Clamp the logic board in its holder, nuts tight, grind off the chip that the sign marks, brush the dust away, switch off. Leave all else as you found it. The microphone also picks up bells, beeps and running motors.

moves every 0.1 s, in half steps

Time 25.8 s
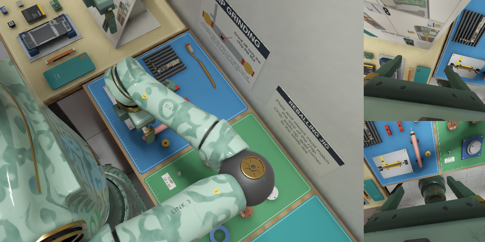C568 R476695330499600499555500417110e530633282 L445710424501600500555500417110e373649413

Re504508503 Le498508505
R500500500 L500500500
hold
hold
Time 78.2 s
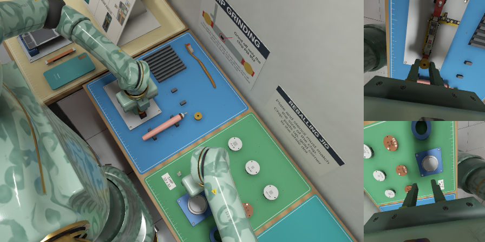C568 R519720295500600500416500445034e535652225 L474736357500600500585500553025e416675401

hold
hold
L500500500500500500510
L500500500500500500508
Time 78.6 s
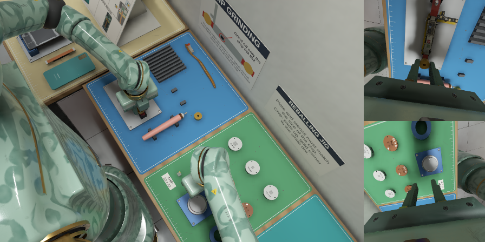C568 R519720295500600500416500445034e535652225 L474736357500600500586500551032e416675401

hold
hold
L499500498500492500500
L499500498500452500500
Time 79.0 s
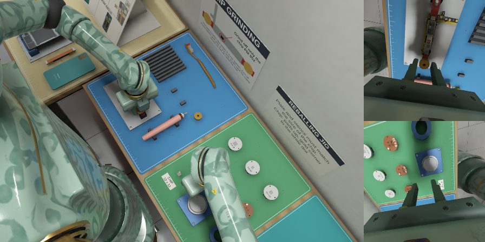C568 R519720295500600500416500445034e535652225 L474736357500600500585500552033e417675401

L500498500500406500500
L498498501500384500500
L498500501500380500500e493510492
L500500500502378499500
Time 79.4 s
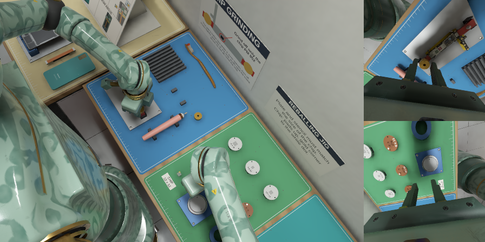C568 R519720295500600500416500445034e535652225 L474736357500600500527500596033e416676400

L499500498502378499500
L500498500500378500500
L500500500500378500500e495510491
L500500500501378502500
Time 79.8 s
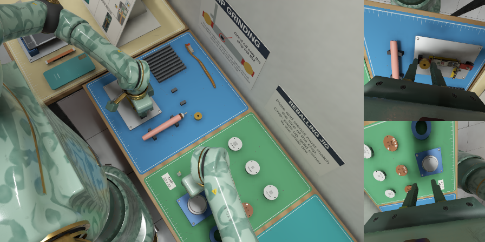C568 R519720295500600500416500445034e535652225 L474736357500600500442500582033e414678399

L499500498500380500500
L500498500502380499500
L498498501502378499500e494512490
L500500500500378500500
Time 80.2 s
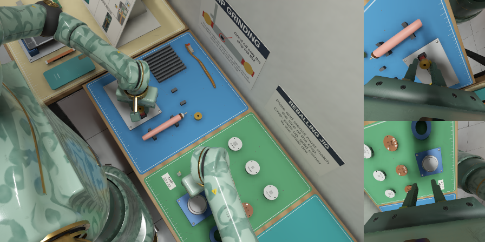C568 R519720295500600500416500445034e535652225 L474736357501600500400500508033e413680397

L499500498500380500500
L500500500501380502500
L500498500500378500500e494512490
L500500500500378500500
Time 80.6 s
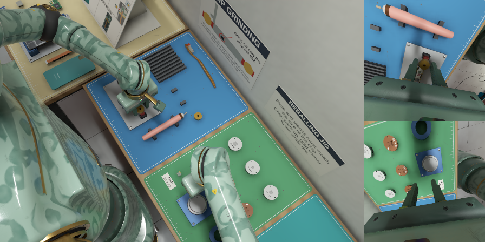C568 R519720295500600500416500445034e535652225 L474736357500600500430500429033e412682395

L497500499500380500500
L500498500502380499500
L499500498502378499500
L499500498500378500500e494512485
